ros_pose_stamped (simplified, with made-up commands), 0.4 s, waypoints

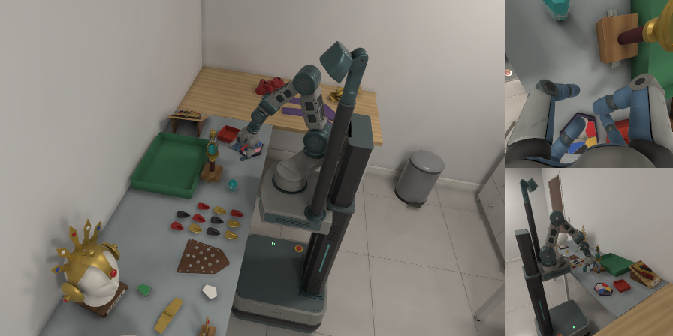R 320 -213 855, 30 -2 -95, 53 -83 19, 59, tips 0 -35 158, 21 0 125, 0 43 158, -21 0 125. Base. Camera 102 1210 2034, 8 -75 -66, -98 -17 8
pose: {position: {x: 0.3199, y: -0.2130, z: 0.8555}, orientation: {x: 0.945, y: 0.289, z: 0.143, w: 0.057}}
gripper: {position: 0.0588}
thumb: {thumb_x: 0.0000, thumb_y: -0.0346, thumb_z: 0.1578}
index: {index_x: 0.0208, index_y: 0.0000, index_z: 0.1246}
middle: {middle_x: 0.0000, middle_y: 0.0432, middle_z: 0.1579}
ring: {ring_x: -0.0207, ring_y: 0.0000, ring_z: 0.1246}
base: {forward: 0.0000, left: 0.0000, turn_left: 0.000}

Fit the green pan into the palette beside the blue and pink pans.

pose: {position: {x: 0.3409, y: -0.0656, z: 0.8619}, orientation: {x: 0.942, y: 0.301, z: 0.128, w: 0.077}}
gripper: {position: 0.0585}
index: {index_x: 0.0208, index_y: 0.0000, index_z: 0.1245}
middle: {middle_x: 0.0000, middle_y: 0.0436, middle_z: 0.1577}
ring: {ring_x: -0.0211, ring_y: 0.0000, ring_z: 0.1246}
base: {forward: -0.0002, left: 0.0000, turn_left: 0.000}
